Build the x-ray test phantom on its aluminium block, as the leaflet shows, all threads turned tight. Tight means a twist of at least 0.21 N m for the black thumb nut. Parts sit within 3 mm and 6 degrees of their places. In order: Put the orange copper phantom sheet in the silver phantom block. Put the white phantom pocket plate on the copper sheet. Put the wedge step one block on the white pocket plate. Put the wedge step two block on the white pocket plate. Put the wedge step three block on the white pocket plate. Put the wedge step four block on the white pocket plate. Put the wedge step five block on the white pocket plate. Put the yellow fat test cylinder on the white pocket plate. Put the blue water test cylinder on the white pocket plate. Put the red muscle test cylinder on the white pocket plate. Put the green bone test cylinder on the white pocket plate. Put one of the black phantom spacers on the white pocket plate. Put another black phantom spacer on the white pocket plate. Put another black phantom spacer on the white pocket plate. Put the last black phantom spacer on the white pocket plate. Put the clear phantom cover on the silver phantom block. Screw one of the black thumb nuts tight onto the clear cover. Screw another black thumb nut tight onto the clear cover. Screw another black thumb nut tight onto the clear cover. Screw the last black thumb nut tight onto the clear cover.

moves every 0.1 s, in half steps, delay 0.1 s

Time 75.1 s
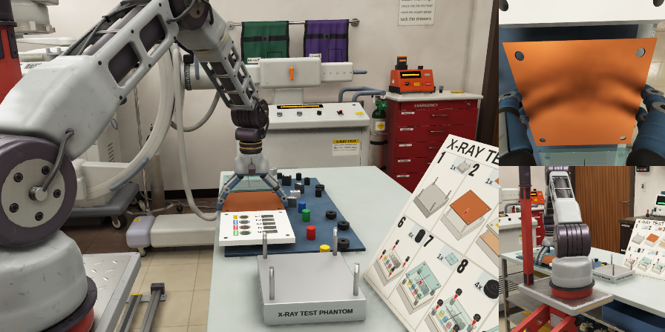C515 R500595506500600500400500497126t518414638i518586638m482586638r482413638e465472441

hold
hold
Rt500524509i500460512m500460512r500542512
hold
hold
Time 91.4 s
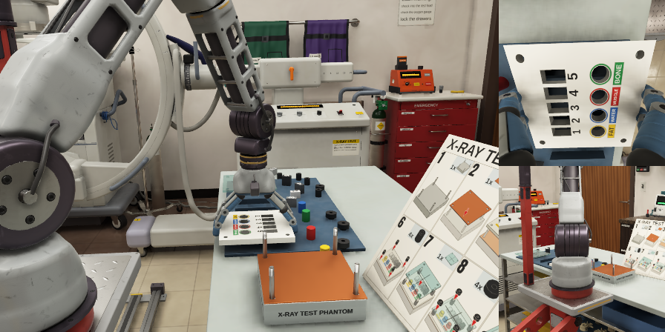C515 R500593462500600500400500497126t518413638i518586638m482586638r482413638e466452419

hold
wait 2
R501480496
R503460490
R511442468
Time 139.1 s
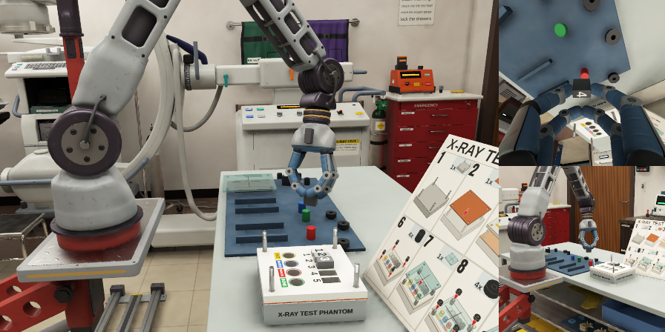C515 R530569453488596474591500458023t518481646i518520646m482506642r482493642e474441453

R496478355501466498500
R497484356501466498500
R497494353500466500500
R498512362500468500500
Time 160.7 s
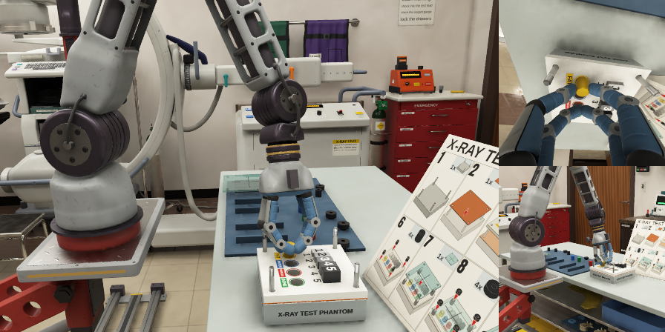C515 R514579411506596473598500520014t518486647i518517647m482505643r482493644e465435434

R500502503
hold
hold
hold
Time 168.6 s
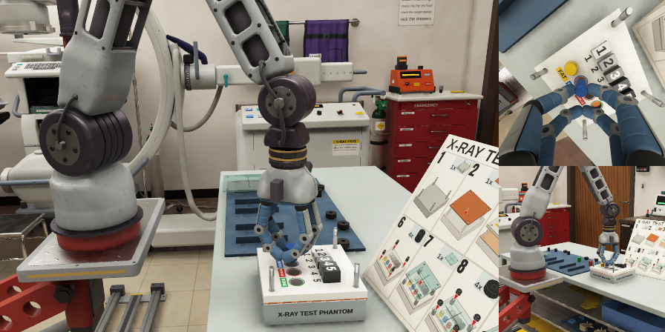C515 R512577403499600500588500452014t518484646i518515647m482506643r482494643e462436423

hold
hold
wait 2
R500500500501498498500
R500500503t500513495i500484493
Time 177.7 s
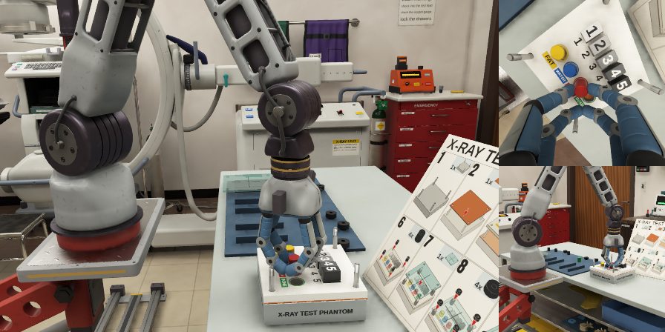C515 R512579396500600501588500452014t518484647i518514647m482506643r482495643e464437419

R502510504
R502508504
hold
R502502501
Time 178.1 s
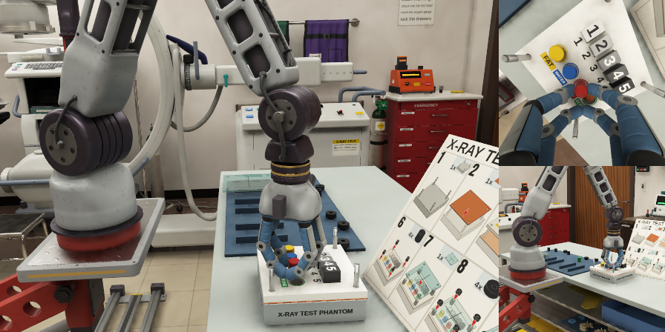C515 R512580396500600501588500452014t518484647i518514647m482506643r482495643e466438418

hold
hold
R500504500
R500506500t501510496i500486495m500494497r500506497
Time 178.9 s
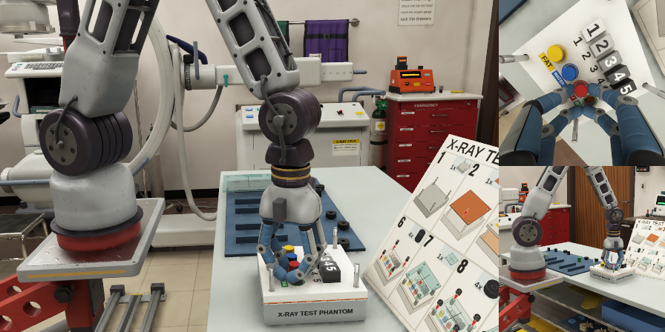C515 R512582396500600501588500452017t518482647i518516647m482508644r482493644e467439418

Ri500501500r500499500
Rt500497500i500503500m500503500r500497500
Rt500493499i500508499m500509501r500490501
Rt500495500m500511502r500488502
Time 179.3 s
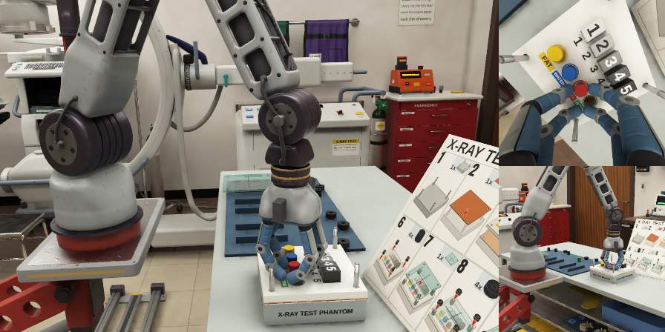C515 R512582396500600501588500452022t518480647i518518647m482510644r482491644e467439418

Rt500498500i500504500m500510502r500489502
R500490503t500501500
R502468507m500504501r500496501
R505452526497500500500
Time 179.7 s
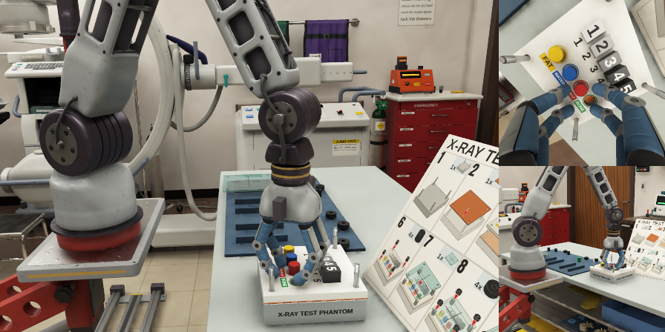C515 R512580396500600501588500452030t518477647i518523647m482520646r482480646e466438418

R513452560
R520466594496500502500
R525484618495500504500
R528498630495498504500
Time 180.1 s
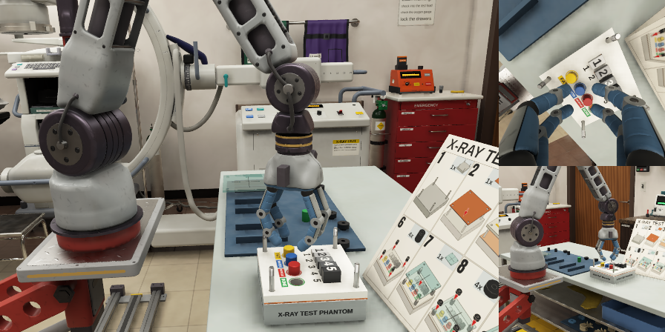C515 R516572410499600498588500452030t518477647i518523647m482522646r482478646e460434426

R527510635498498503500
R528516633498500503500
R530520634496500502500
R530522634496500502500
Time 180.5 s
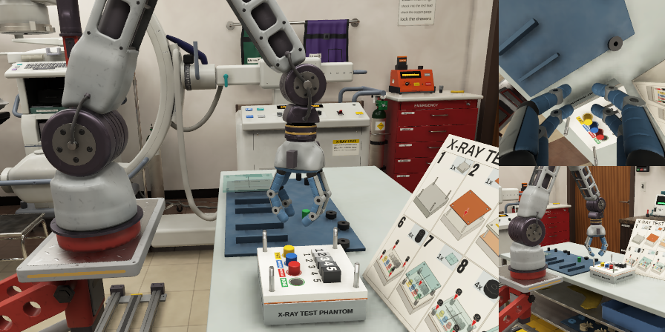C515 R521574437497600494588500453030t518477647i518523647m482522646r482478646e465435439

R528522633496500502500
R528522627498500503500
R523522617498498503500
R520522594
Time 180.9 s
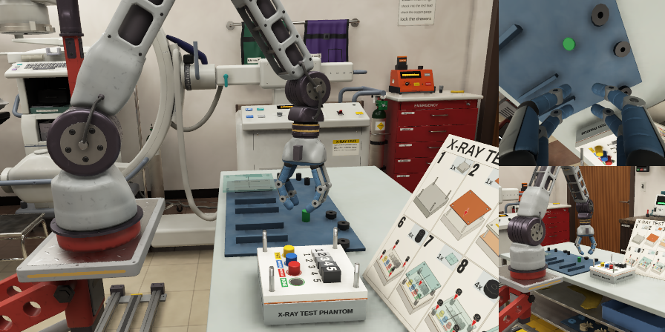C515 R527578464495599490588500453030t518477647i518523647m482522646r482478646e473440453

R515520571499500502500
R511516543
R505510521500500500500
hold
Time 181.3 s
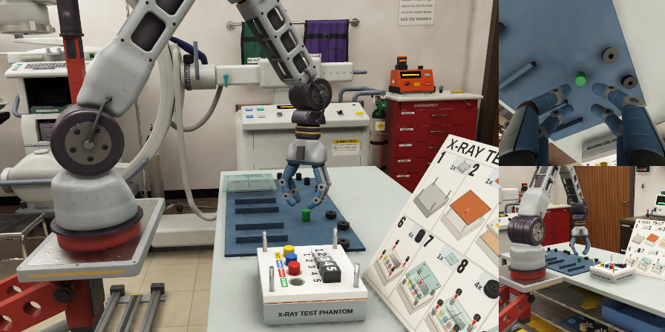C515 R530582477494599489588500453030t518477647i518523647m482522646r482478646e478446462

hold
R501500498
hold
hold
hold
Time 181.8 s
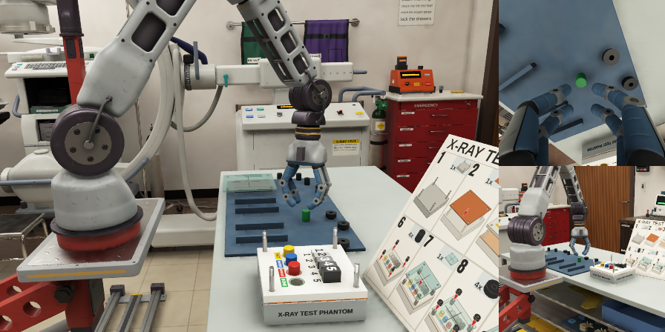C515 R530582477494599489588500453030t518477647i518523647m482522646r482478646e479446462

R500514500
R500526500
R500530500
R498524499
R500518500500500497500
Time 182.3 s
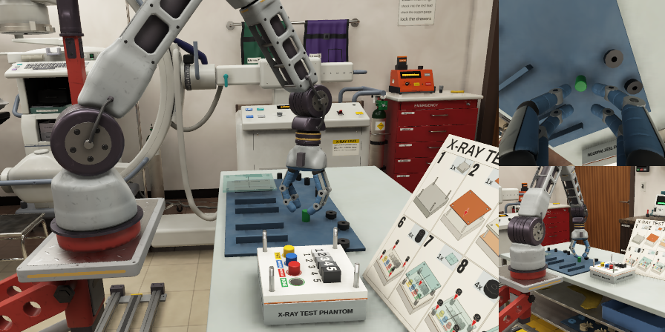C515 R530586477494599489588500453030t518477647i518523647m482522646r482478646e481448463

R500512500t500502500i500498500m500499500r500501500
R500508500t500505500i500495500m500496500r500504500
R501506498i500495500
Rt500505500i500495500m500496500r500504500
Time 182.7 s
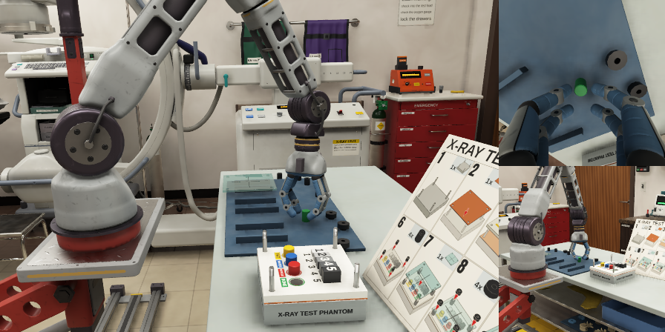C515 R530589477495599489588499453028t518478647i518522647m482522646r482479646e482449464

Rt500505500i500495500m500496500r500504500
Rt500505500i500495500m500496500r500504500
Rt501500500i500499500m500496500r500504500
Rm500496500r500505500
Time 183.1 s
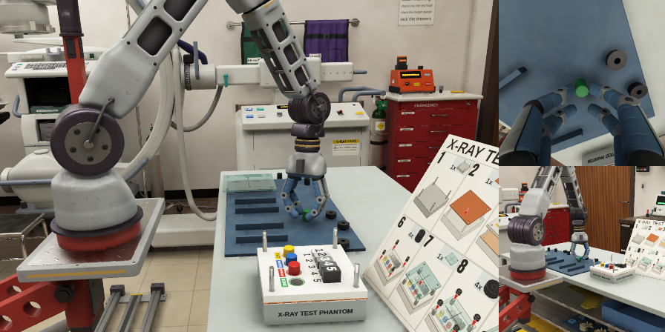C515 R530589477495599489588499453017t518484647i518517647m482516646r482484646e483449464

Ri500500499m500496500
Rt500503499i500496499m500499500r500501500
Rt500508497i500490496m500494497r500506497
Rt500512496i500484494m500488494r500512494
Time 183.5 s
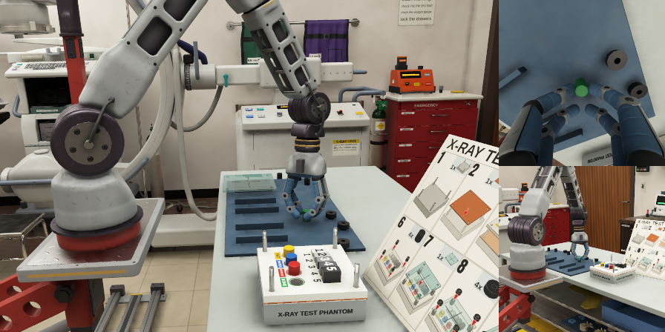C515 R530589477495599489588499453018t519483647i518517647m482512646r482488646e483449464

R498498499t500513495i500482493m500486494r500514494
R496478485502496501500m500491496r500509496
R495456464502494501500i500482493
R489448424503488500500
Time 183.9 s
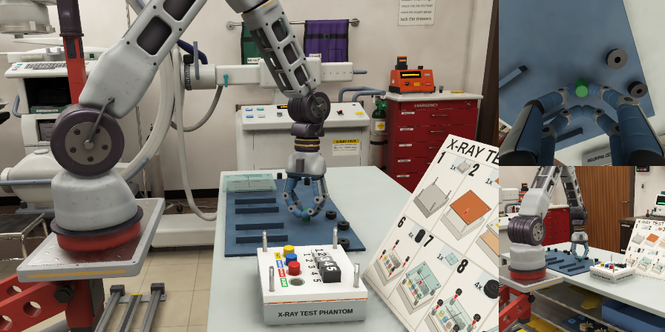C515 R530588476495599489589500454014t519485646i518515646m482506643r482494644e482448463

R481454389504482498500
R477460363504478498500
R476466358504476498500
R476470358504476498500
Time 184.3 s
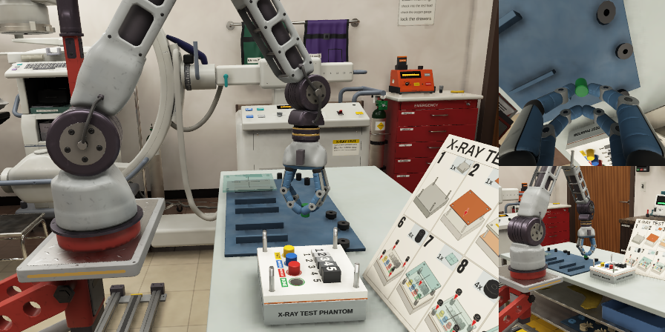C515 R527578455497600492593500464014t519485646i518515646m482506643r482494644e473440450

R476470358506476499500
R477470356504476501500
R477472356503476500500
R477480356503478500500
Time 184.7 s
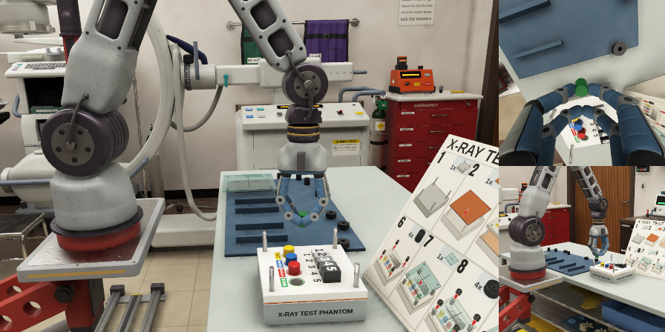C515 R521572426499600496598500481014t519485646i518515646m482506643r482494644e464435435

R478488359504478501500
R480504369504478501500
R483516385503480500500
R490532423500486500500
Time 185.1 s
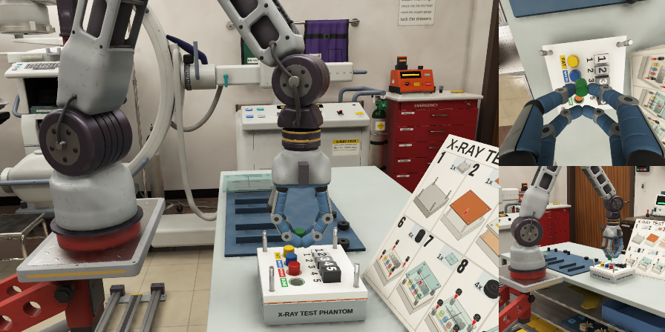C515 R516569398500600500600500496014t519485646i518515646m482506643r482494644e460435423

R494540461
R500532490
R501516498500500500500
R500504500
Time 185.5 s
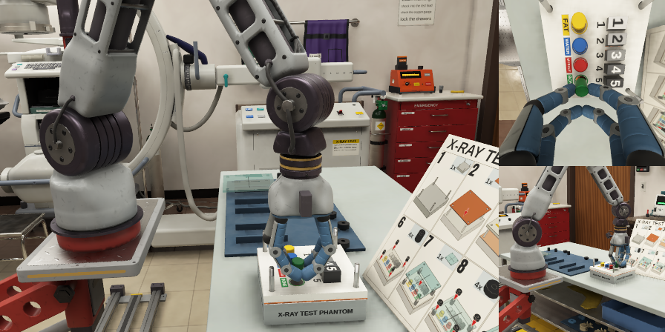C515 R515576387500600500600500503014t519485646i518515646m482506643r482494644e464438415

hold
hold
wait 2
R499500502498500499500
R499500502499500494500
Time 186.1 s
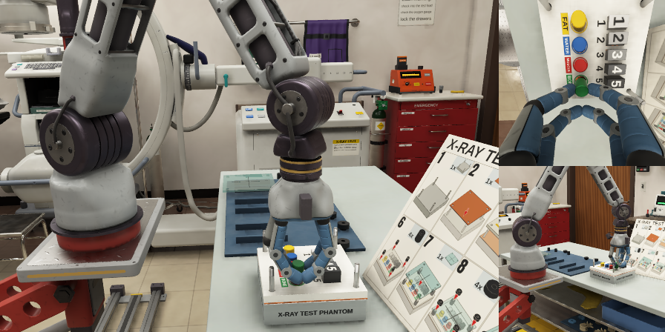C515 R515577387500600500600500503014t519485646i518515646m482506643r482494644e465438415

R498502503500500493500
R496502502500500493500
R499502502500500493500
hold
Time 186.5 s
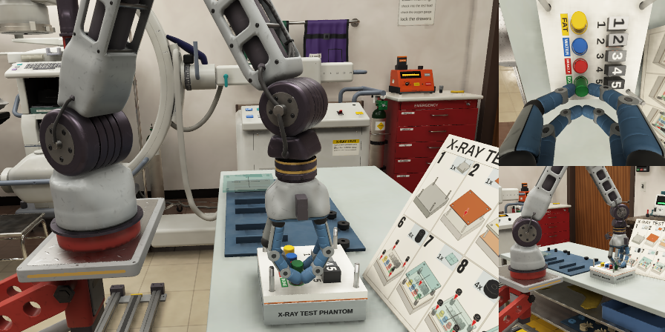C515 R515577388504600500600496503014t519485646i518515646m482506643r482494644e463438415

R500502500
R500506497
R500510497t499512495i501483493
R500512497
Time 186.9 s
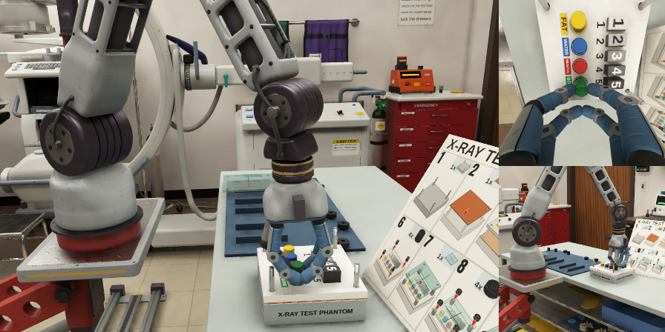C515 R514578388506600500600494503014t519485646i518515646m482506643r482494644e463438415

R499510502
R499510504
R501506506
hold
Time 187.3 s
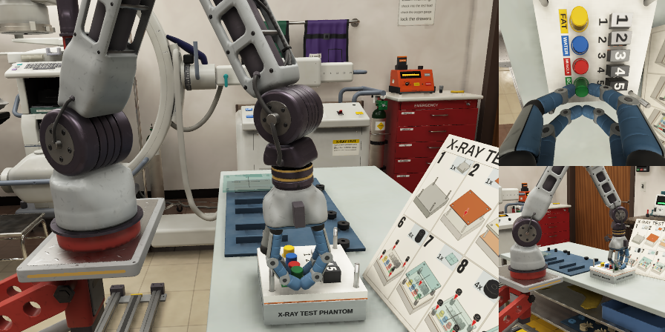C515 R514580388506600500600494503014t518485646i518515646m482506643r482494644e465439414

hold
R500502500
R500504500
R500506500t500509496i501487495m500494497r500506497
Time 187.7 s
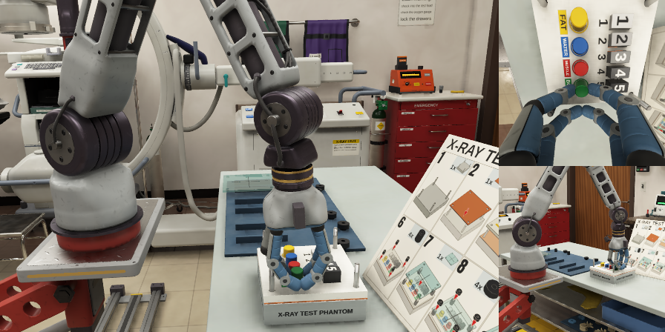C515 R514580388506600500600494503014t518485646i518515646m482506643r482494644e465439414

R500506500t500503499i500495499m500498499r500502499
R500506500t500499500i500501500m500501500r500499500
hold
Rm500501500r500499500
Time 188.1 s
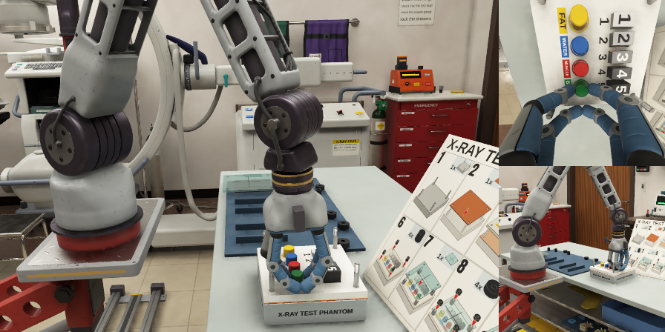C515 R514581388506600500600494503017t518484647i518516647m482507644r482493644e466439414

Rt500499500i500500499m500501500r500499500
Rt500497500i500502500m500503500r500497500
Rt500494500i500505500m500508501r500492501
Rt501493500m500510502r500490502
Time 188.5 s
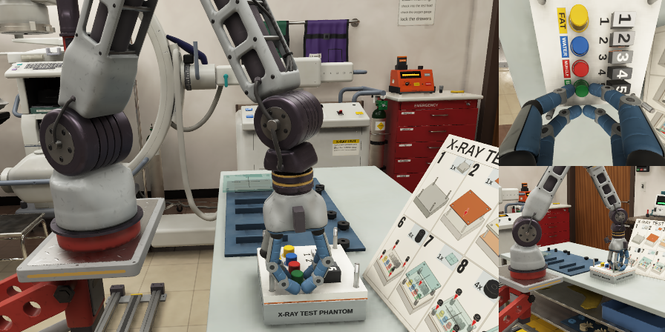C515 R514581388506600500600494503019t518483647i518518646m482509644r482492644e466439414

Rt501494500i500502500m500509502r500491502
R500488500r500494502
R500460500m500504501r500496501
R503440510t500502500
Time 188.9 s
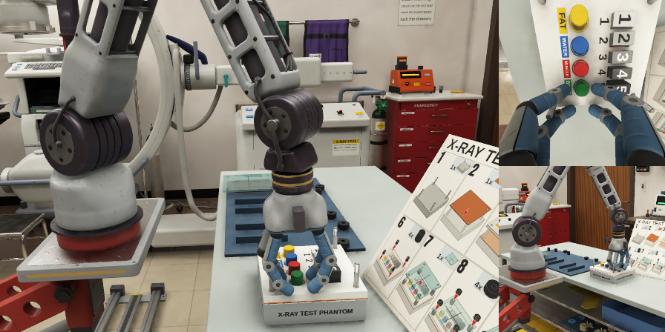C515 R514581388506600500600494503030t519476646i518522647m482519646r482482646e466439414

R507442530t500503500
R515460564t500503500
R523478599499500502500
R531494623
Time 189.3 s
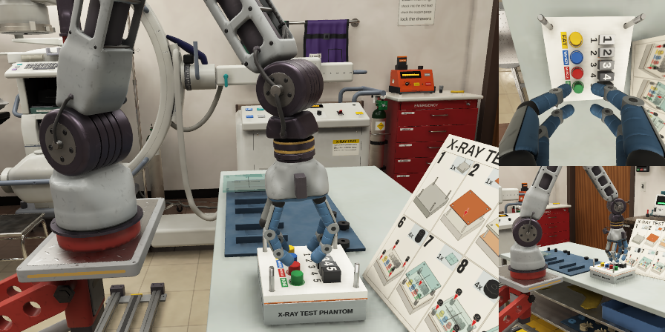C515 R516570394506600500600494503028t519478646i518522647m482521646r482479647e458434421

R536504633
R534510635502500501500
R533512637
R533514637502500501500
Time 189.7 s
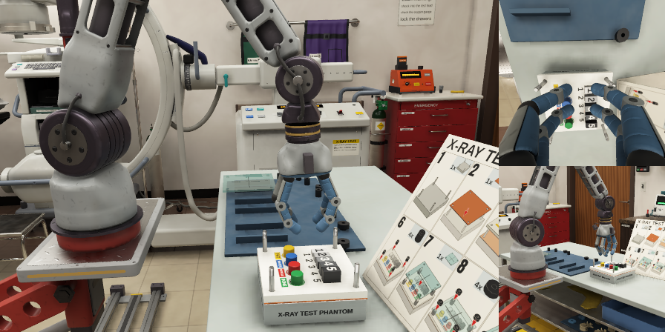C515 R523570420505600499600495503027t519479646i518522647m482521646r482479647e461434432

R536514636502500501500
R536516636
R534514635503500502500
R533516637
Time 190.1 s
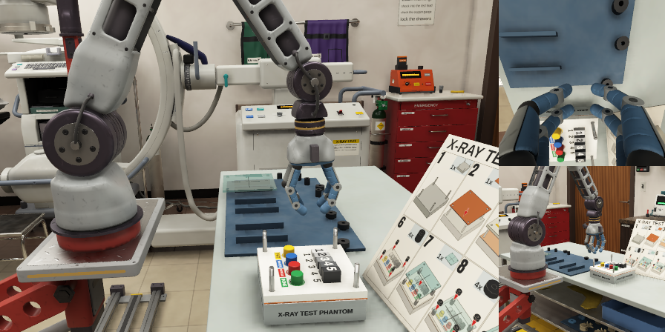C515 R530573448504600499600497503027t519479646i518522647m482521646r482479647e468437444

R534516635502498501500
R536516636502498501500
R534514635
R534516635502500501500
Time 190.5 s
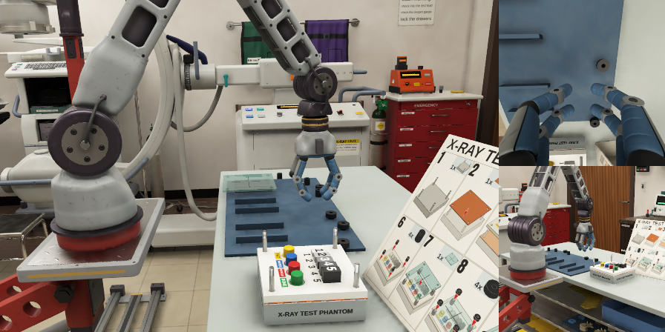C515 R537576476502600499600498503027t519479646i518522647m482521646r482479647e475443457

R533514634502500501500
R534516629
R529514619502500501500
R525516598
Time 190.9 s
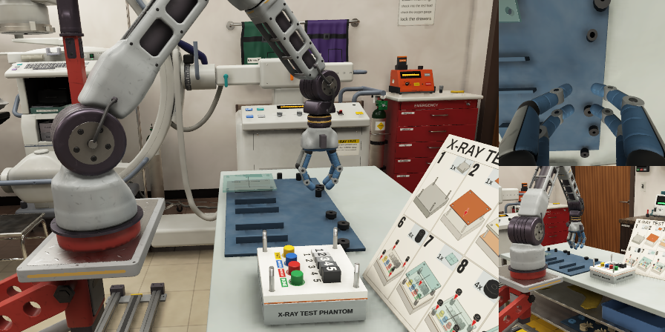C515 R544579503501600499600499503027t519479646i518522647m482521646r482479647e482451472

R518516573
R511516546
R505510521
R502504504
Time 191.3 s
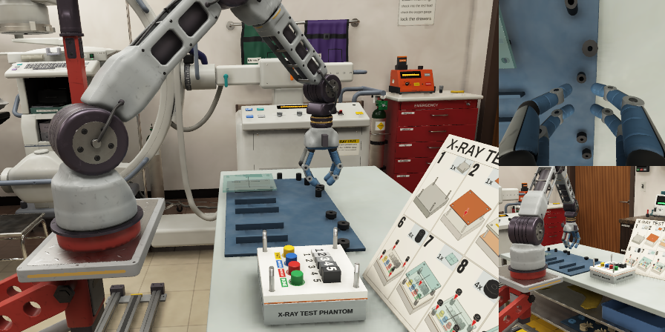C515 R548582519500600499600500503027t519479646i518522647m482521646r482479647e486459481

hold
hold
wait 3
R499518502499498502500
R499534502500498503500
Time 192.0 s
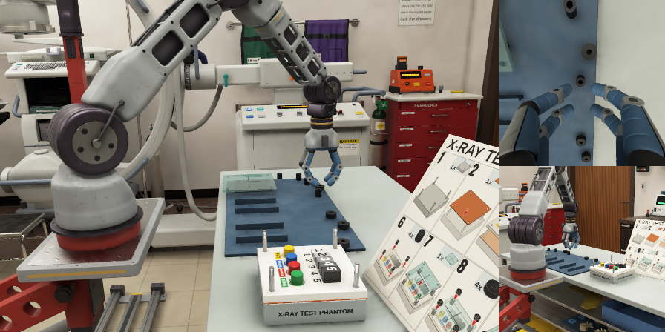C515 R548583520501600500600499503027t519479646i518522647m482521646r482479647e486459481

R500538503
R500530500
R500522500
R500516500t500501500i500498500m500499500r500502500
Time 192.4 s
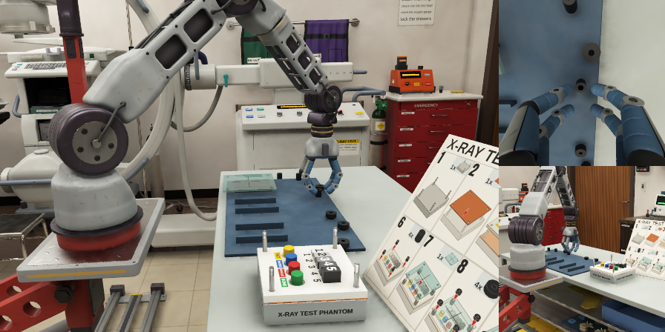C515 R548589520499600500600501504027t519479646i518522647m482521646r482479647e489463483

R500508500t500504500i500495500m500496500r500505500
R500506500t500504500
Rt500504500i500495500m500495500r500505500
Rt500504500i500495500m500495500r500505500
